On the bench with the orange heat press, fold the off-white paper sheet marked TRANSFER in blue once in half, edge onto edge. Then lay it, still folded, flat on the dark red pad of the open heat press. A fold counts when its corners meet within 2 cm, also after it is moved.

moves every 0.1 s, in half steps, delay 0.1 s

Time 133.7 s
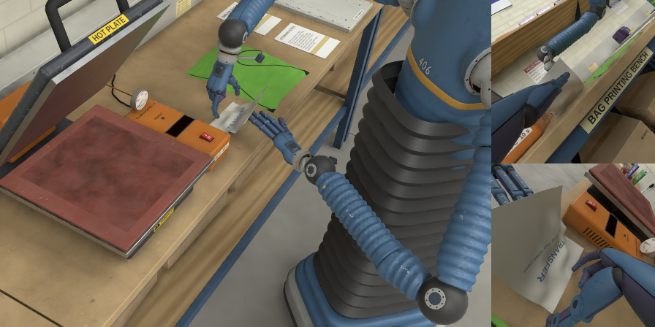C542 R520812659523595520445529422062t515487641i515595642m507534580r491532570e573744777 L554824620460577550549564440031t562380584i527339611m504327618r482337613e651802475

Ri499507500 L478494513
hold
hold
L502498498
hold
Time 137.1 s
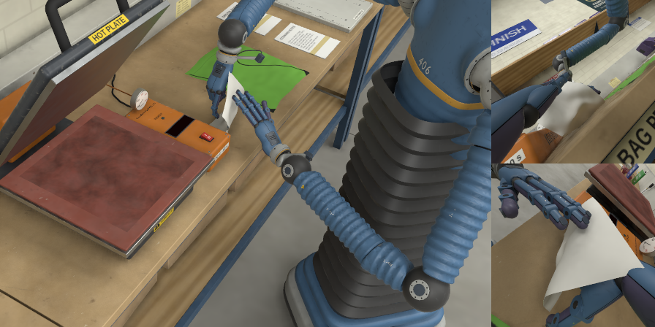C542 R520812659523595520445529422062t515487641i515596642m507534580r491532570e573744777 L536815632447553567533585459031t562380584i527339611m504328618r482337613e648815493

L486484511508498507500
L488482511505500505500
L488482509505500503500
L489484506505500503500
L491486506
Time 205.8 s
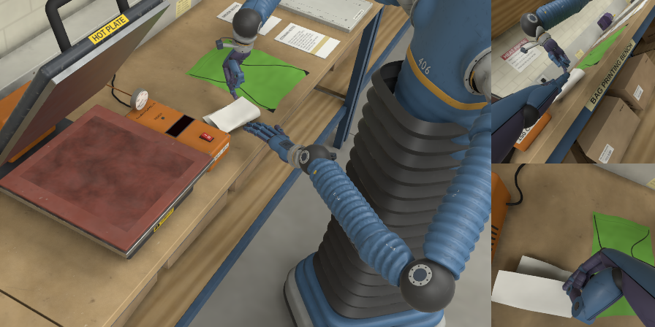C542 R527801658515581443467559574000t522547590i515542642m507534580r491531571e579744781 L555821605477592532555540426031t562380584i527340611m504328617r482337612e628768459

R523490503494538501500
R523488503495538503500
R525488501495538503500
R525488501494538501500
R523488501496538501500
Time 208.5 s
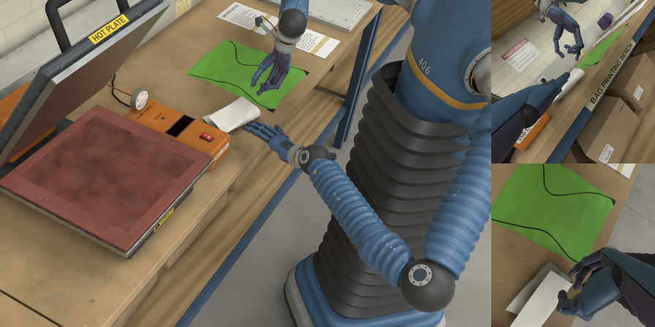C542 R541793659444571456548570553076t517497643i519598645m504578639r488559629e585747784 L555822605477592532555540426031t562380584i527340611m504328617r482337612e628768459

Rt499477496i504513497r501549509
Rt499492497i503507498m502513499r501519499
Rr501507499
hold
R498502500500500502500
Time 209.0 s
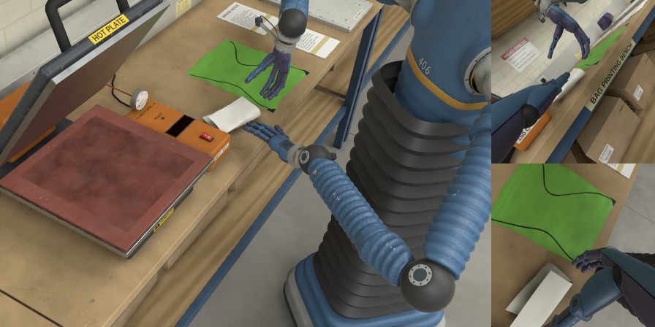C542 R541793659444571456548570553116t515473639i523611642m506611642r489611638e585747784 L555822605477592532555540426031t562380584i527340611m504328617r482337612e628768459

R490512500503498504500t500501501
R482520502505496505500
R476522501505494505500t500500501
R475522499505496505500t500499500
R479520496505496505500
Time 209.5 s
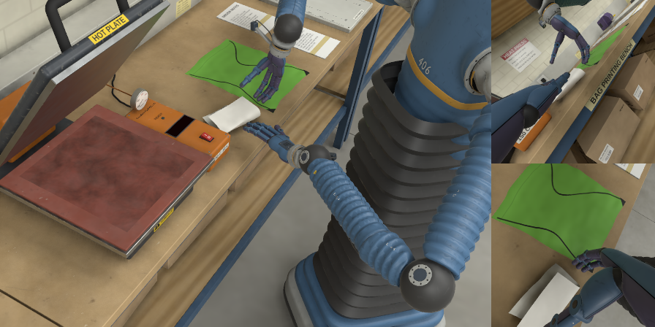C542 R536799660443570457543570557116t515476640i523611642m506611642r489611638e585749783 L555822605477592532555540426031t562380584i527340611m504328617r482337612e628768459

R482514492
R485506487e485512485
R486502482
R486498482
R486496482
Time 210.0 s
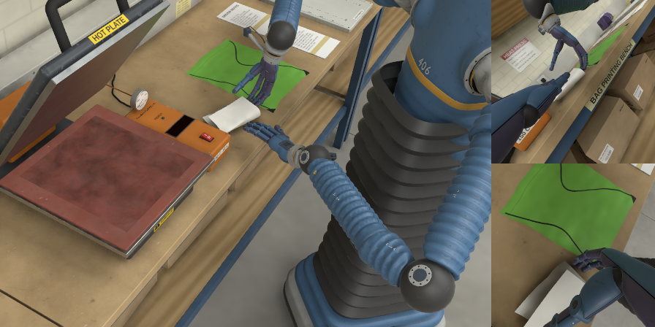C542 R531802657443570457542570558116t515475639i523611642m506611642r489611638e582752780 L555822605477592532555540426031t562380584i527340611m504328617r482337612e628768459

R486496482
R486498482
R486498482
R491496486
R496496493 Le494494501
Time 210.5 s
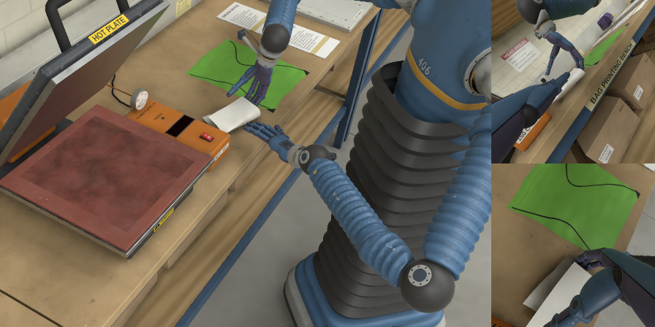C542 R527802653443570457542570558116t515475639i523611642m506611642r489611638e578756776 L555822605477592532555540426031t562380584i527340611m504328617r482337612e628768459

hold
hold
hold
hold
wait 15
R498498498497500496500
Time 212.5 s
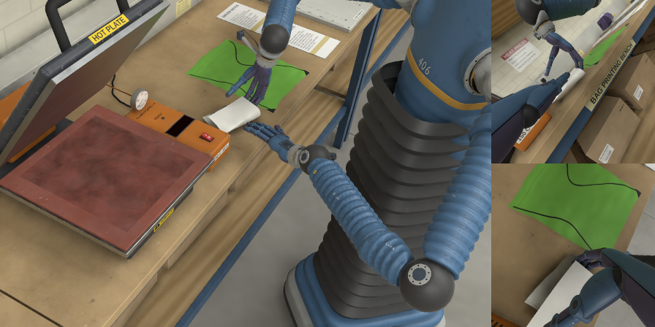C542 R527802653443570457542570558116t515475639i523611642m506611642r489611638e577757775 L555822605477592532555540426031t562380584i527340611m504328617r482337612e628768459

R491500498493500495500
R493504497495500495500
R498508498497500496500
R502510500
R502508500
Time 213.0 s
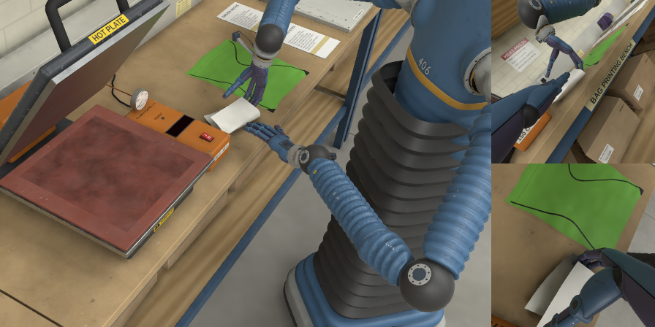C542 R525804652445570455544570556116t515475639i523610642m506610642r489611638e578757776 L555822605477592532555540426031t562380584i527340611m504328617r482337612e628768459

R502506500
R502504498
Rm500504500r500503499
Ri500503499
Rm499505500r500504499
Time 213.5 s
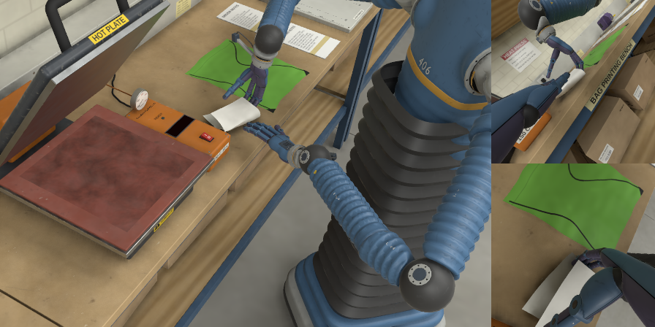C542 R525804652446571455545570556116t515474639i523609642m506608642r490610638e578757775 L555822605477592532555540426031t562380584i527340611m504328617r482337612e628768459

Ri500504499r500504499
Rm499506500r500505499
Ri500504500
Rm499507500
Ri500505499r500505499
hold
Rm499507500
hold
Ri500505499m499508500r500505499
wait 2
Ri501506498m499508500
Rm499509500
hold
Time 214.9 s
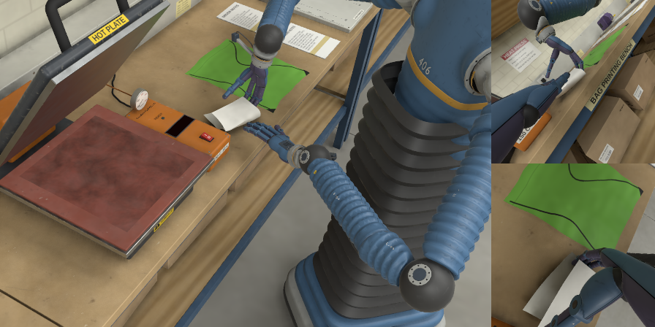C542 R525804652446571455545570556116t515473639i523611642m506610642r490612637e578757775 L555821605477592532555540426031t562380584i527340611m504328617r482337612e628768459

hold
Rm499509499
hold
Rm499510499
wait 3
Rm499510499 L510500500509498512500
Rr500503500 L518504500517496525500e586574502
L525506501519496531500e604588509
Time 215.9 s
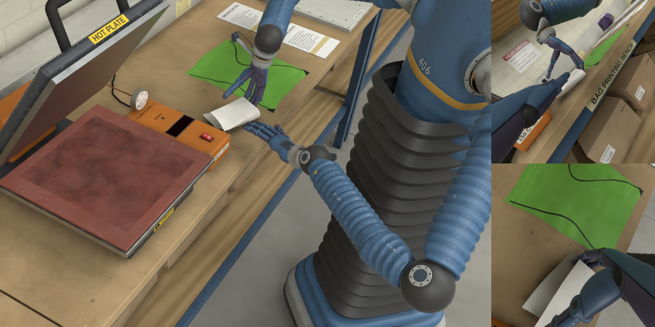C542 R525804652446571455545570556116t515473639i523611642m506610642r489612637e578757775 L555821605474590534554543427031t562380584i527340611m504328617r482337612e631770459

Rm499511499 L523504501518496529500e606590519
R505506497498498502500i500504499 L521506502518496527500e610592526
R509506494 L517508503518494527500e610590536
R513506493498496502500 L515508503516494527500e610588548
R514506491498496500500i500503499m498511498r499503499 L513508503516496525500e613588560
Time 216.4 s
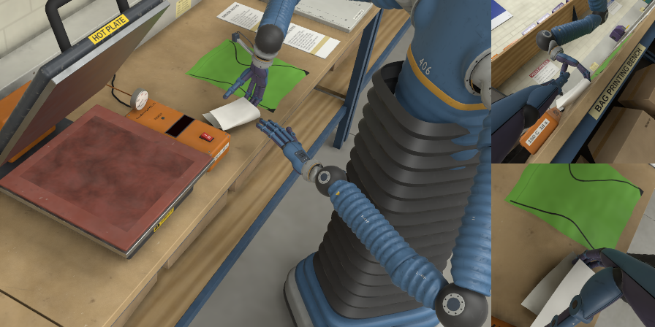C542 R526804652446571455544570557116t515473639i524612642m507610642r490612638e578757775 L559823607450572547541568440031t562380584i527340611m504328617r482337612e663797466

R518506488498496500500 L509510504517496525500e614588574
R519506486498494500500 L502514508518496529500
R523506485496492503500i499502499 L497520513519496531500
R525506483496492503500m497511499 L489526517521496532500
R527506482496492501500i499501500 L485526517521496532500
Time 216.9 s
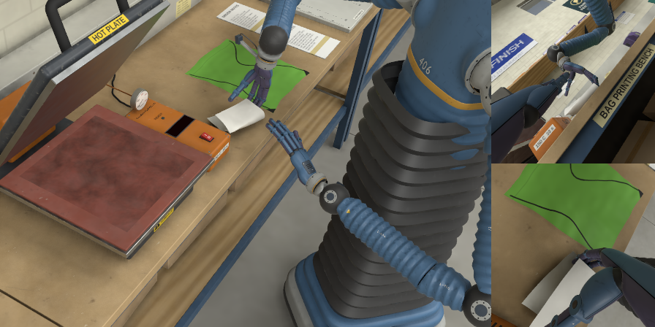C542 R530804649449571452540569560116t515473639i524613641m507611642r490612637e578758774 L559825610433549556523585454031t562380584i527340611m504328617r482337612e691820490

R526506480496492501500r498502500 L483526518521494532500
R528506480496490501500i499500500 L481526518521494530500
R528506478496490501500i499500500m497511499r498501500 L484526520521496530500
R528506478496492501500 L482524520521496532500
R528506480498492500500m497511499 L487518515516496525500
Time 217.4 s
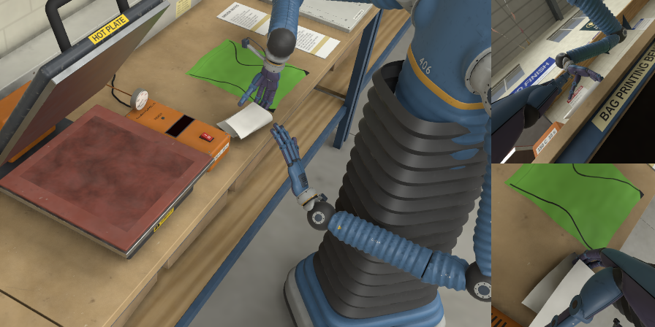C542 R536804645453571448535569563116t515473639i523612642m506611642r490612637e577759773 L554831614422519560501595470031t562380584i527340611m504328617r482337612e700832517

R526506480496492501500 L493506508
R526506480496492501500i500500501
R525506481496492501500 L502496498500500500500
R523506483496494501500m496511499r499501500
R519506486496494501500i500500499
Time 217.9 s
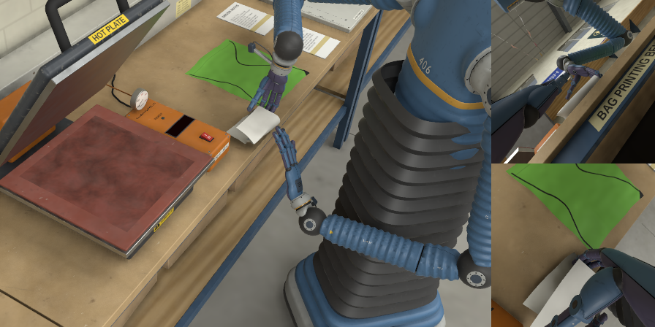C542 R542804641458572444530569566116t515473639i523611643m506611642r489613637e575762770 L552833616420506559490597477031t562380584i527340611m504328617r482337612e699835528

R514506489i500500499
hold
Rm497512499r500501500
hold
hold
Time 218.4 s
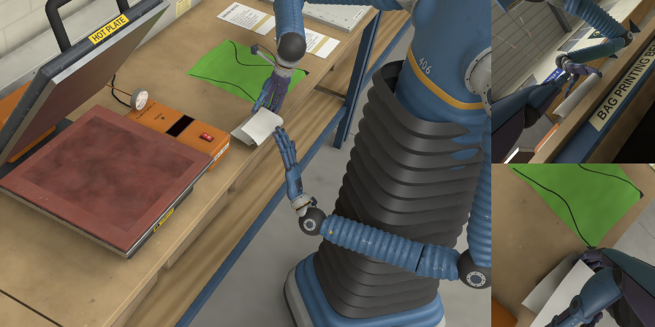C542 R544804640459572443528569567116t515473639i523611642m506610642r489612637e575763770 L552833617420506560490597477031t562380584i527340611m504328617r482337612e699835528

hold
hold
Rr501500500
hold
hold
hold
hold
Rm497513499
hold
hold
Rm496513499
hold
hold
hold
hold
hold
hold
Rm496514498
hold
hold
Rm496514499
hold
hold
hold
hold
hold
hold
hold
Rm496515498
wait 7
L495502503
L487506507
L486506509502500502500
L485508507
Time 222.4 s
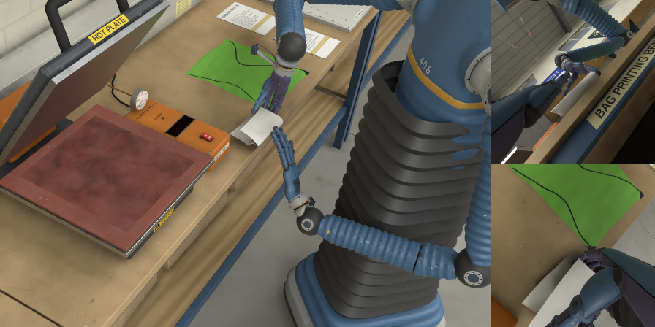C542 R544804639459572443528569567116t515473639i523611642m506611642r490612637e575763770 L550834618420505560490597478031t562380584i527340611m504328617r482337612e697836530

L485506507500500502500
L485504507
L488502509
L487500507
Rm496516498 L489498506
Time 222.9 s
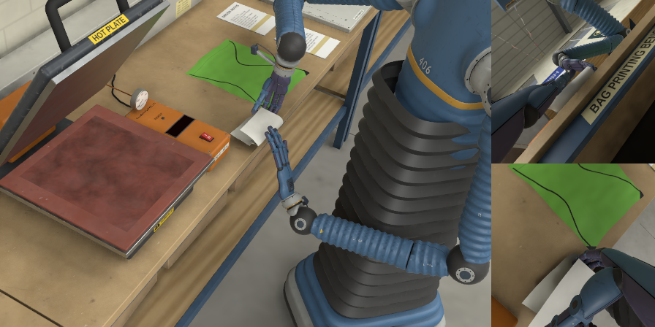C542 R544804639459572443528569567116t515473639i523611642m506611642r490612637e575763770 L546836620420505560489597478031t562380584i527340611m504328617r482337612e692837533

L491496504
L491494504
L491494506
L491494506500500498500
L491494504
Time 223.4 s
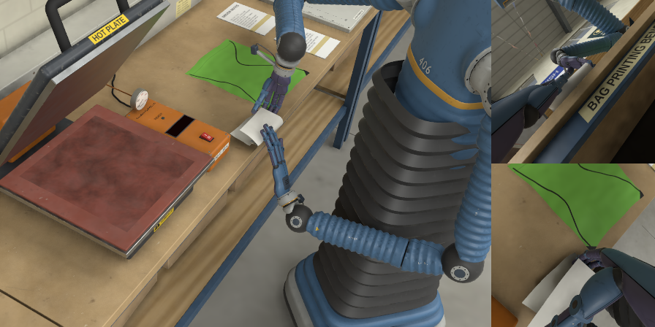C542 R544804639459572443528569567116t515473639i523611642m506611642r490612637e575763770 L542835622420505560490597478031t562380584i527340611m504328617r482337612e689837534

L491494504
L491494506
L491494504
L491496504
hold
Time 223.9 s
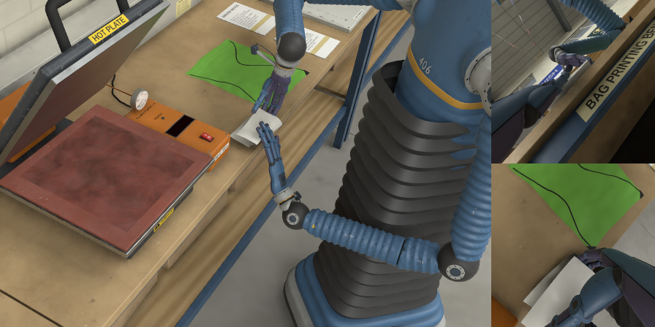C542 R544804639459572443528569567116t515473639i523611642m506611642r490612637e575763770 L540835624420506560490597477031t562380584i527340611m504328617r482337612e687837535

L500496500
hold
hold
hold
hold
Rr499500500
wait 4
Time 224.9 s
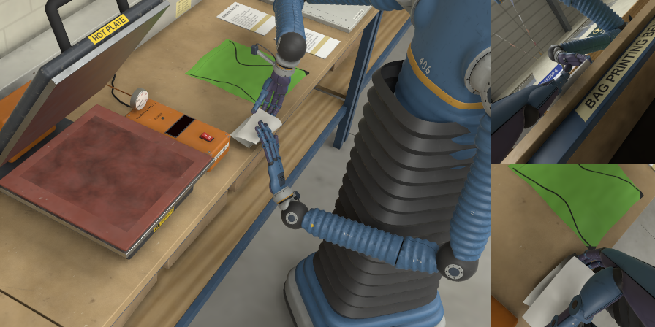C542 R544804639459572443528569567116t515473639i523611642m506611642r489612637e575763770 L539835624420506560490597477031t562380584i527340611m504328617r482337612e686837535

hold
hold
Rr500499500
Rm496517498
hold
Rr500501500
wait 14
Rm497516498
hold
hold
hold
hold
hold
hold
hold
Rm496516498r501500500
hold
L502498500500500498500
R507506494 L502496500494500491500
R511506494 L502494498488500482500
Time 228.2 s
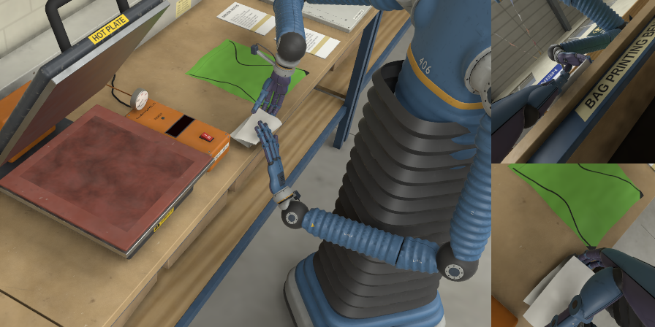C542 R544804639459572443528569567116t515473639i523611642m506611642r490612637e575763770 L539835624420507560491597477031t562380584i527340611m504328617r482337612e686837535

R512506491r499500500 L505494495487500476500
R512508491 L511496496486500474500
L511494494487500476500
R507506494 L509494494487500478500
L507496496493500485500
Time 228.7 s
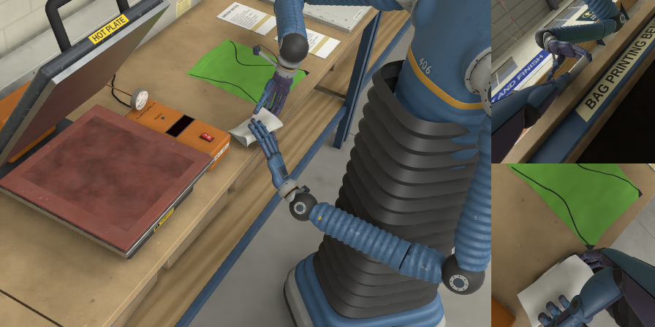C542 R545804639459572443528569567116t515473639i523611642m506611642r490610638e575763769 L541835623425533557514592464031t562380584i527340611m504328617r482337612e685833518

Rr500502500
hold
L502496500500500500500
Rm496516497r499503500
hold
Rr499503499
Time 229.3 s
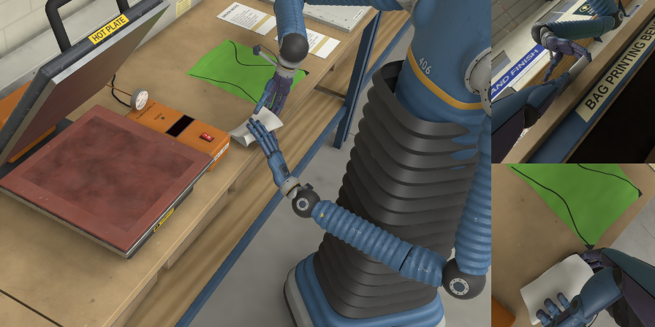C542 R545804639459572443528569567116t515473639i523611642m506611642r490611638e575763769 L542835623426536556516591463031t562380584i527340611m504328617r482337612e684832516

hold
hold
hold
Rm496515498
Rr499503500
hold
hold
hold
Rr499504499
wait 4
Rm496514499
hold
hold
Lt499500499
hold
Rr500504499
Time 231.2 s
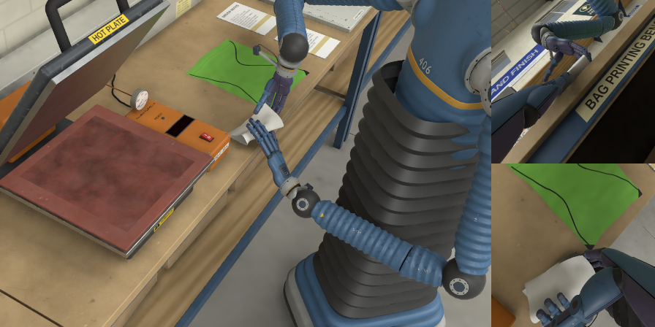C542 R545804639459572443528569567116t515473639i523611642m506611642r489611638e575763769 L542836623426536556516591463031t561380583i527340611m504328617r482337612e684832516

hold
Rr500505499
Lt499499501
hold
Lt500500501
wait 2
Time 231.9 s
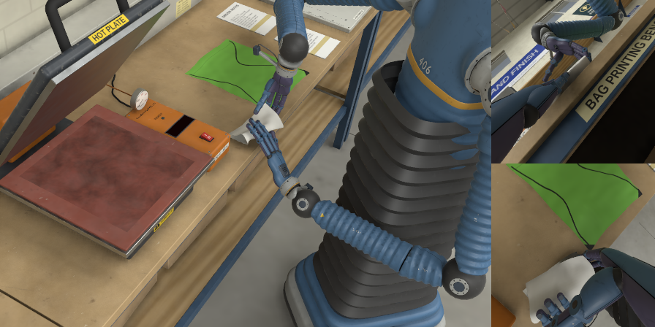C542 R545804639459572443528569567116t515473639i523611642m506611642r489612638e575763769 L542835622426536556516591463031t562380584i527340611m504328617r482337612e684832516

Rm496513498
hold
hold
Lt501500500
hold
Rr500504498
hold
hold
Rm496513499 Lt500500499
Rr499503500
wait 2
R507508494497500505500r500502500 Lt500500501
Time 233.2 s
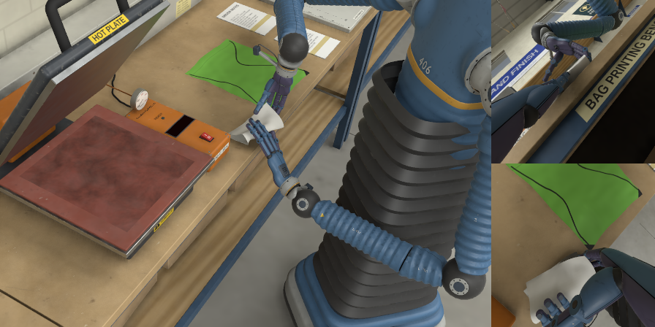C542 R545804639459572443528569567116t515473639i523611642m506611642r489613637e575763769 L542836623426536556516591463031t562380583i527340611m504328617r482337612e684832516

R509508494500500508500
R511508492500502510500 Lt499500501
R509508492500502510500 L502498498500500498500
R509510492500500510500 L503496495496500493500
R509510492500500508500r499503500 L505494495491500488500
